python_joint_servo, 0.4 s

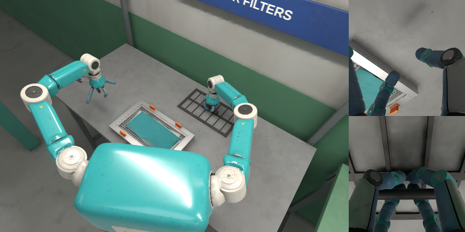R joints 85 35 -88 50 -81 77 18, 609 -231 25, 0 0 -100, -98 -22 0, 8, tips 0 -11 122, 12 0 121, 0 10 121, -11 0 121. L joints 91 69 -87 80 -76 84 87, 531 382 150, 0 0 -100, 52 85 0, 34, tips 0 24 123, 94 0 111, 0 -24 123, -92 0 112. Torso joints 433. Base. Camera -228 -123 1030, 60 8 -80, 13 -99 0
right.servo_j([1.475, 0.608, -1.532, 0.872, -1.406, 1.337, 0.316])
right.gripper.move(0.008)
right.move_thumb(0.000, -0.011, 0.122)
right.move_index(0.012, 0.000, 0.121)
right.move_middle(0.000, 0.010, 0.121)
right.move_ring(-0.011, 0.000, 0.121)
left.servo_j([1.586, 1.209, -1.512, 1.402, -1.322, 1.472, 1.513])
left.gripper.move(0.034)
left.move_thumb(0.000, 0.024, 0.123)
left.move_index(0.094, 0.000, 0.111)
left.move_middle(0.000, -0.024, 0.123)
left.move_ring(-0.092, 0.000, 0.112)
torso.move(0.433)
base.move(0.000, 0.000, 0.000)

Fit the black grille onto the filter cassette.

right.gripper.move(0.012)
right.move_thumb(0.000, -0.013, 0.123)
right.move_index(0.013, 0.000, 0.123)
right.move_middle(0.000, 0.013, 0.123)
right.move_ring(-0.012, 0.000, 0.123)
left.gripper.move(0.035)
left.move_index(0.097, 0.000, 0.108)
left.move_ring(-0.096, 0.000, 0.109)
